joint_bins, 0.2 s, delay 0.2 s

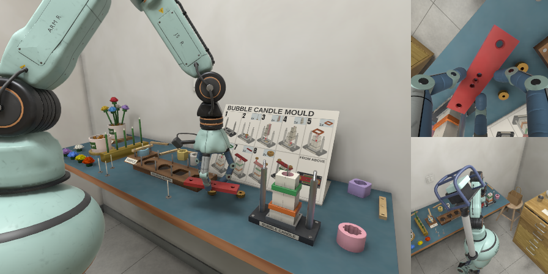R joints 75 27 120 15 32 -73, 94 -409 899, 1 0 -100, 97 -24 1, 43, tips 0 -30 146, 25 17 145, -24 17 145. Torso joints 271. Base. Camera -466 -466 1174, 96 13 -26, 13 -99 -2

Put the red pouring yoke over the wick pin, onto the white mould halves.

138 127 105 123 153 135 51 128 128 128 128 128 128 128 128 128 128 128 128 128
